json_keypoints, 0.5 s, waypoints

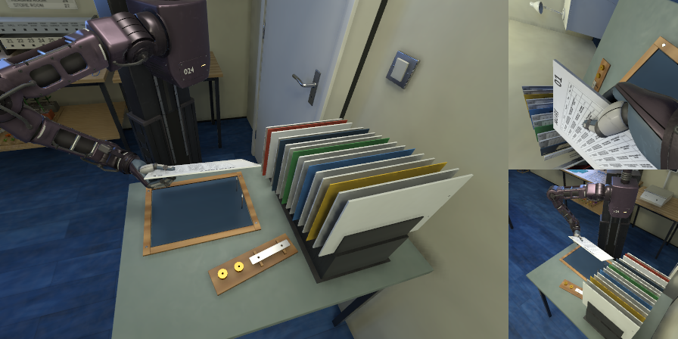R 267 -261 188, 69 69 24, 63 -41 -65, 0, tips 13 33 104, 18 47 105, 3 45 105, -10 41 102, -23 43 92. Base. Camera 703 -518 660, -39 61 -70, 81 59 6
{"arm": {"points": [184.9, -343.6, 159.9, 261.0, -257.0, 194.7, 273.7, -265.2, 181.6], "thumb": [12.7, 33.2, 104.1], "index": [17.7, 46.7, 105.4], "middle": [3.0, 44.7, 104.9], "ring": [-10.1, 41.5, 102.4], "little": [-23.4, 43.1, 92.2]}, "base": [0.0, 0.0, 0.000]}

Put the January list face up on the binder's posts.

{"arm": {"points": [167.1, -363.5, 98.1, 261.3, -291.6, 119.9, 265.3, -293.8, 100.5], "thumb": [14.7, 45.3, 99.0], "index": [17.5, 38.8, 102.3], "middle": [4.0, 43.9, 103.9], "ring": [-9.9, 39.1, 101.0], "little": [-23.2, 43.4, 92.1]}, "base": [0.0, 0.1, 0.001]}
